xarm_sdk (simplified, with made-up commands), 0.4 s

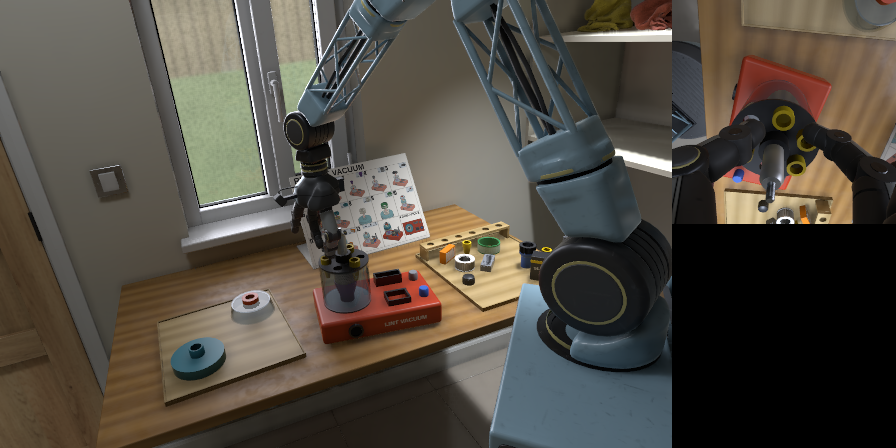R 618 -193 226, 0 -1 -100, 77 -63 1, 36, tips 0 -31 176, 30 116 164, 0 29 178, -30 118 162. Base. Camera 119 649 699, 44 -80 -40, -89 -44 -10
arm.set_servo_cartesian([618.0, -193.1, 226.2, 179.6, 0.1, 50.7])
arm.set_gripper_position(203)
arm.move_thumb(0.0, -30.8, 175.7)
arm.move_index(30.3, 115.9, 163.8)
arm.move_middle(0.0, 28.9, 177.8)
arm.move_ring(-30.3, 118.2, 162.4)
base.move(0.0, 0.0, 0.0)

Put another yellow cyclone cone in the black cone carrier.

arm.set_servo_cartesian([605.2, -212.0, 297.9, 179.9, 0.4, 54.7])
arm.set_gripper_position(224)
arm.move_thumb(0.0, -32.4, 175.6)
arm.move_index(30.3, 124.8, 156.7)
arm.move_middle(0.0, 30.3, 177.8)
arm.move_ring(-30.3, 124.6, 156.8)
